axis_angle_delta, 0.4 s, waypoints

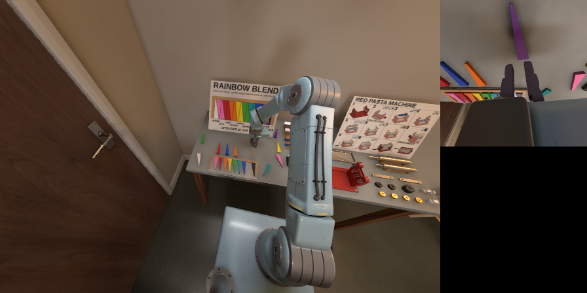R 584 131 46, 0 0 -100, 26 -96 0, 17. Camera 12 200 725, 58 13 -80, 22 -98 0

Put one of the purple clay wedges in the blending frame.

position: 5.1 0.7 -0.9; rotation: 0.00 0.02 1.00 2.7
